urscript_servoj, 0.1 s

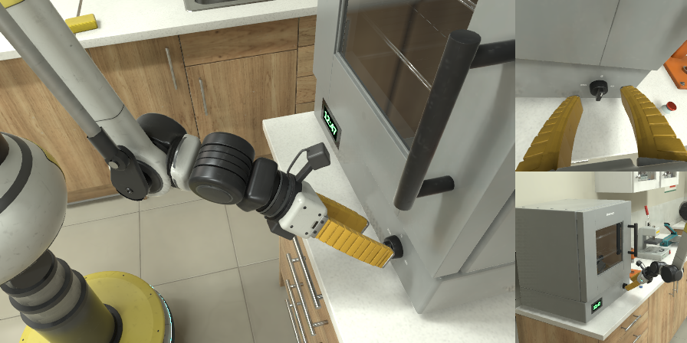R joints 73 51 161 15 37 -45, 280 -668 955, 38 -72 -58, -66 -65 38, 61. Torso joints 199. Camera -73 -712 1465, 56 39 -73, 53 -84 -4
servoj([1.2673, 0.8886, 2.8064, 0.2536, 0.6421, -0.7940])
rq_move(115)
set_torso([0.199])

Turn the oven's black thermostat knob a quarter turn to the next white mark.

servoj([1.2607, 0.9510, 2.7946, 0.2450, 0.6410, -0.7827])
rq_move(116)
